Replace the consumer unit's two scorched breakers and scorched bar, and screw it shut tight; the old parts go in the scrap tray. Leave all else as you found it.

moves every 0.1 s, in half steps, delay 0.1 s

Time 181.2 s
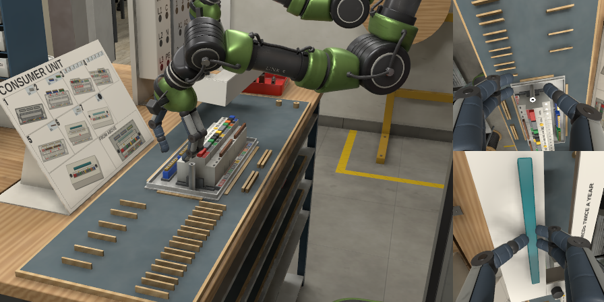C524 R489606650510599497593490465008t500492642i512518646m488518646e584571638 L477620513501600501416500555045t500531646i512470647m488470646e575577522

R489496346499496498500
R490498348
R493498349t500532478i500464480m500464480
R493496349500498500500
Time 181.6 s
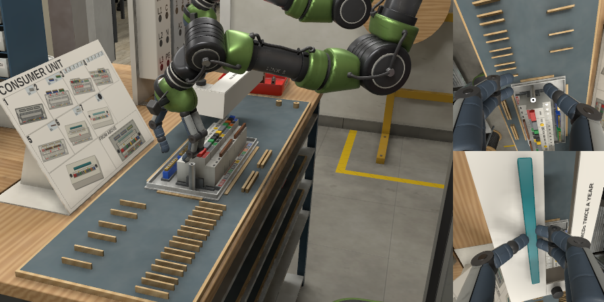C524 R486606622511599497594489466008t500492642i512518646m488518646e581569629 L477620512501600501416500555045t500531646i512470647m488470646e575577522

R493496349
R492494347498496501500
R492496347
R491504352498496501500
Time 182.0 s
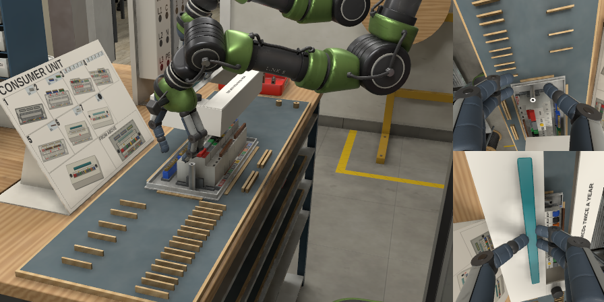C524 R484606596511599498594489467008t500492642i512518646m488518646e576565618 L477620513501600501416500555045t500531646i512470647m488470646e575577522

R494520362
R496554404
R499586452
R502590490
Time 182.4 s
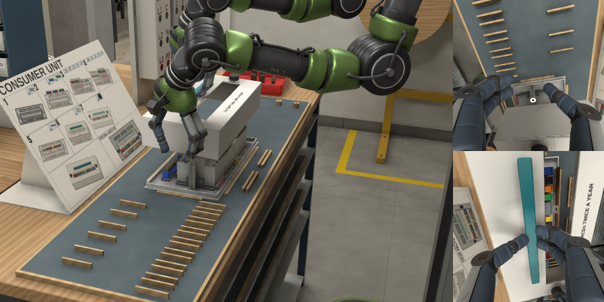C524 R483609571511599498595489469008t500492642i512518646m488518646e571557607 L477620512501600501416500555045t500531646i512470647m488470646e575577522

R503570503
R504546505
R504528505t500532479i500464479m500464479
R503514503
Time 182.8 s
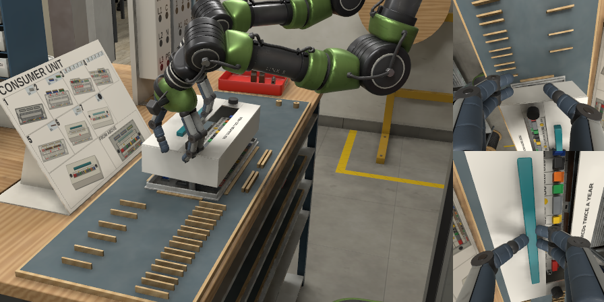C524 R483623569511599497594489469008t500492642i512518646m488518646e570557606 L477620513501600501416500555045t500531646i512470647m488470646e575577522

hold
hold
hold
hold
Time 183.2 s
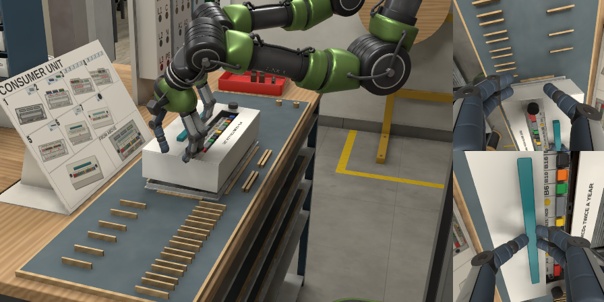C524 R483626569510599497595489469008t500492642i512518646m488518646e570556606 L477620512501600501416500555045t500531646i512470647m488470646e575577522

hold
R503496503
R503496503t500531480
hold
R503496503499500498500
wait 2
Ri500463478m500463478
